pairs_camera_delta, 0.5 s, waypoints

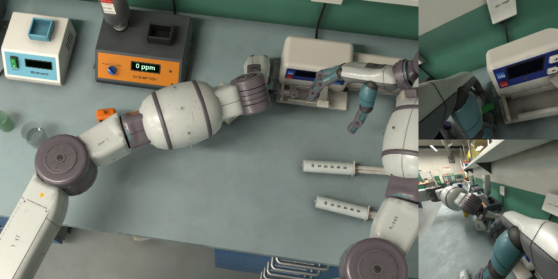R 296 -70 1249, -39 68 62, -72 -65 25, 99, tips 21 -2 153, 30 117 155, 5 118 154. L 150 -144 1454, 19 33 92, 8 93 -35, 18, tips 24 -31 133, 25 -85 135, 8 -55 93. Camera 1312, -2 -35 -94

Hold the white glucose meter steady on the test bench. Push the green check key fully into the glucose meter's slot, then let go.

R: position x=+0 y=+0 z=+0 grip=-1 thumb thumb_x=+0 thumb_y=+0 thumb_z=+0 index index_x=+0 index_y=-1 index_z=+0 | L: position x=+0 y=+1 z=+3 rotation rx=-0.1 ry=+0.1 rz=+0.3 grip=-7 thumb thumb_x=+0 thumb_y=-5 thumb_z=+0 index index_x=+1 index_y=+5 index_z=+0 middle middle_x=-1 middle_y=+0 middle_z=+0
